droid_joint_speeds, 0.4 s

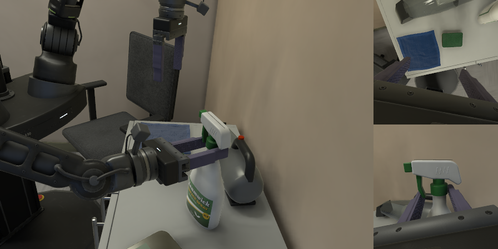R joints 40 59 44 88 -109 -34 25, 723 -54 202, 60 80 0, 79 -59 15, 52. L joints -45 25 -36 83 -6 80 12, 517 134 278, 0 0 -100, 0 -100 0, 110. Torso joints 531. Camera 846 -559 539, -31 82 -49, 92 39 8

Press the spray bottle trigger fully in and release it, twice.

[0.00, 0.01, 0.00, -0.02, -0.01, -0.01, -0.03, 0.68, 0.00, -0.01, 0.00, 0.01, 0.00, 0.00, 0.00, 0.00, 0.000]
